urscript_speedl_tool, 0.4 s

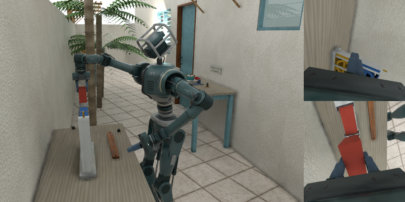R -460 376 1595, 0 100 1, 96 0 27, 48. L -122 633 1243, -92 34 -20, -33 -94 -6, 0. Base. Camera 865, 0 27 96, 100 0 0

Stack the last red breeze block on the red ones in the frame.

speedl(in_tool([-0.005, 0.001, 0.057, -0.01, -0.02, 0.02]), a=5) # right
rq_move(167) # right
speedl(in_tool([0.000, 0.000, 0.000, 0.00, 0.00, 0.00]), a=5) # left
rq_move(255) # left
set_base([0.000, 0.000, 0.000])
